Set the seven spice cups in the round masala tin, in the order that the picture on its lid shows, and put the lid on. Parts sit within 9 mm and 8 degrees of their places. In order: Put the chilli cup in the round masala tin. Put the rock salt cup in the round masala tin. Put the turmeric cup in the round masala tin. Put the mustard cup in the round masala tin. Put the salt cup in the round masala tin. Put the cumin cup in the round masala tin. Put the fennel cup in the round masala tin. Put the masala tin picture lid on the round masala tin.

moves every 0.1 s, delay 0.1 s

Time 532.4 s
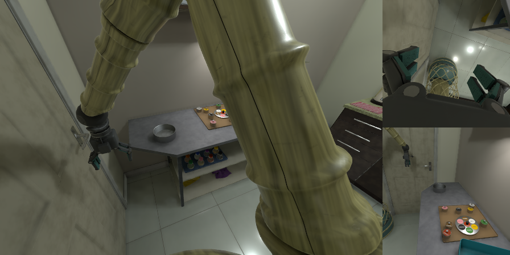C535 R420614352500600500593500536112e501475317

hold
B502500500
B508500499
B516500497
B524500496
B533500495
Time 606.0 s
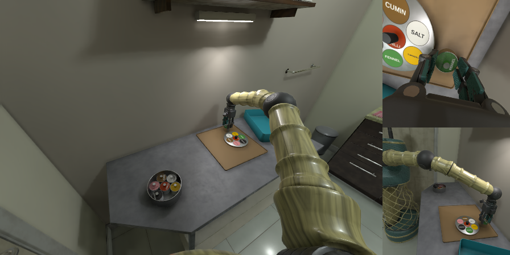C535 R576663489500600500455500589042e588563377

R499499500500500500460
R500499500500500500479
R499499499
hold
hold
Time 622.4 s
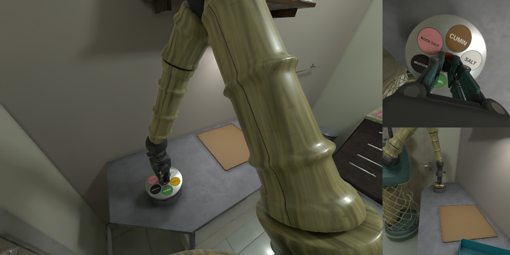C535 R466650356501600500584500555018e511483334

hold
hold
hold
hold
hold
hold
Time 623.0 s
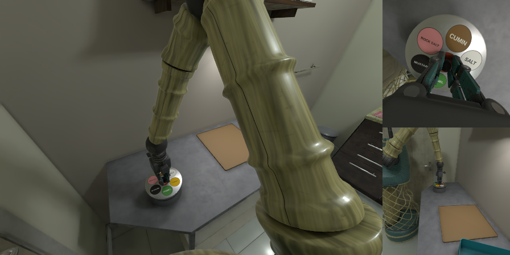C535 R466651356500600500583500555018e510483334

R501500500
hold
hold
hold
R499502500500498500500
R499505500500496500500
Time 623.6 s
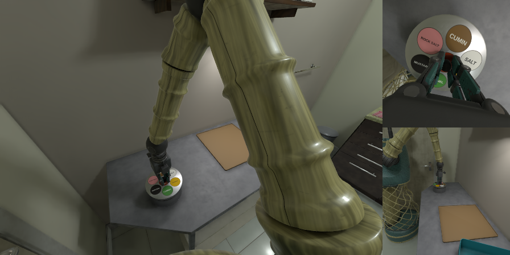C535 R466651356500600500583500556018e510484334

R500507500500497500500
R500507501
R500507500
R500507500
R500507500
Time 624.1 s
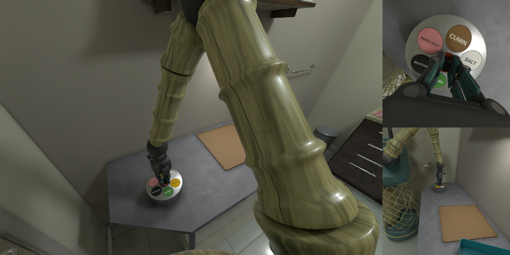C535 R466655356500600500581500558018e507486336

R500509500
R500510500
R500511500
R500513500
R500516500
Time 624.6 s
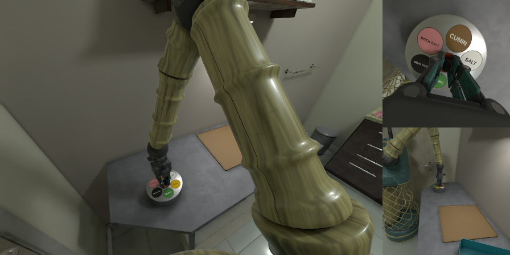C535 R466657357500600500581500559018e505488338

R500516500
hold
hold
R500509500
R500503500
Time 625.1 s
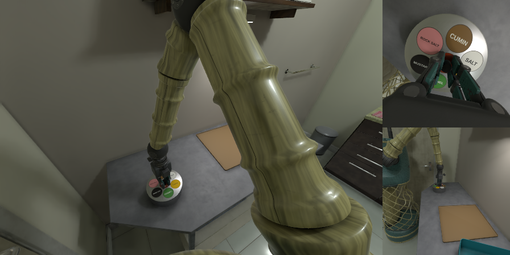C535 R466658357500600500581500559018e505488338

R500500500
R500498500
R499497500
hold
hold
R500499500500500501500
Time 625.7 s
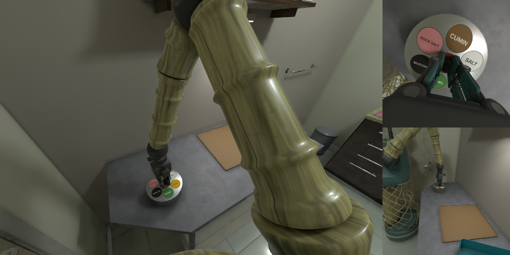C535 R466658356501600500581499559018e505488336

R500501500500500501538
hold
hold
hold
hold
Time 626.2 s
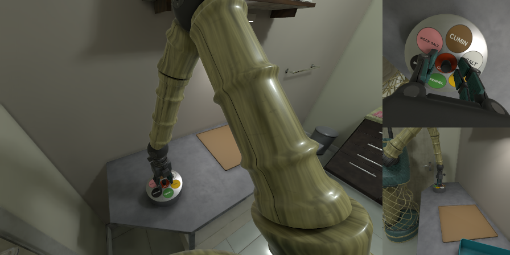C535 R466658356500600500581500559057e505488337

hold
R500498500
R500487500
R500473499
R502460497
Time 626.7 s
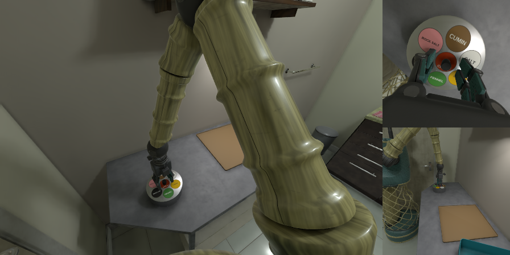C535 R466652356500600500581500559056e510484334

R504454493e537472481
R507455486e537471477
R511460479e533473474
R512470477e525478477
R511481480e518485482
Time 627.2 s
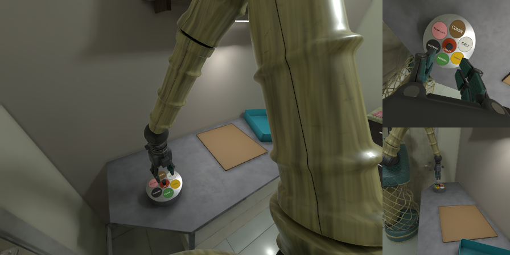C535 R470631349500600500581500559056e524471324

R506492489e509493491
Re503499499
hold
hold
hold
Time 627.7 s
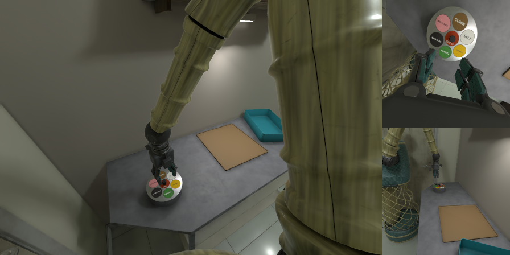C535 R472628345500600500581500558056e529467319

hold
hold
hold
hold
hold
hold
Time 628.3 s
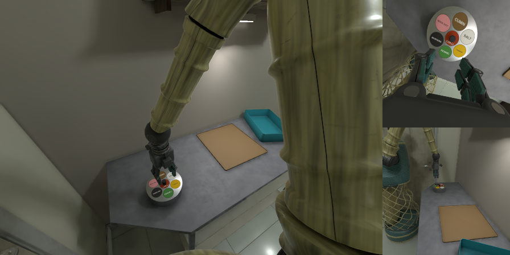C535 R472628345500600500581500558056e529467319

hold
hold
hold
hold
hold
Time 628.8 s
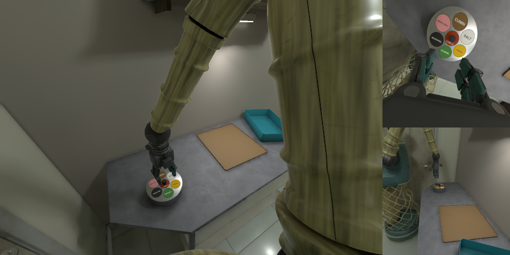C535 R472628345500600500581500558056e529467319

done
